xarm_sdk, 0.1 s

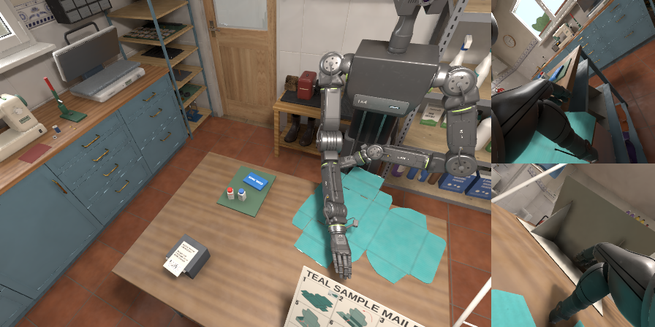R 663 45 889, 54 23 -81, 74 33 59, 81, tips 13 -9 104, 18 89 104, 3 90 105, -11 90 102, -24 88 86. L 195 -93 873, 11 -27 -96, -37 88 -29, 81, tips 13 11 103, 18 -89 104, 3 -90 105, -11 -90 102, -24 -88 86. Base. Camera 1114 -25 1832, -59 -38 -71, -46 89 -9
right.set_servo_cartesian([663.2, 44.8, 889.2, 144.0, 0.3, 113.9])
right.set_gripper_position(850)
right.move_thumb(12.6, -8.5, 103.8)
right.move_index(17.7, 89.1, 104.2)
right.move_middle(3.3, 89.7, 105.2)
right.move_ring(-10.5, 90.0, 102.1)
right.move_little(-23.7, 88.0, 85.7)
left.set_servo_cartesian([195.1, -92.6, 872.5, -162.9, -0.3, -157.6])
left.set_gripper_position(850)
left.move_thumb(13.2, 10.9, 103.0)
left.move_index(17.7, -89.1, 104.2)
left.move_middle(3.3, -89.6, 105.2)
left.move_ring(-10.5, -90.1, 102.1)
left.move_little(-23.6, -87.9, 85.7)
base.move(0.0, 0.0, 0.0)

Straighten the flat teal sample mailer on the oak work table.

right.set_servo_cartesian([649.6, 23.5, 886.2, 144.1, 0.3, 112.4])
right.move_thumb(13.6, -10.4, 103.5)
right.move_index(17.8, 89.0, 104.3)
right.move_middle(3.3, 89.6, 105.3)
right.move_ring(-10.6, 89.9, 102.2)
right.move_little(-23.7, 87.8, 85.8)
left.set_servo_cartesian([196.1, -70.7, 870.1, -164.3, -0.2, -156.1])
left.move_thumb(13.2, 11.0, 102.7)
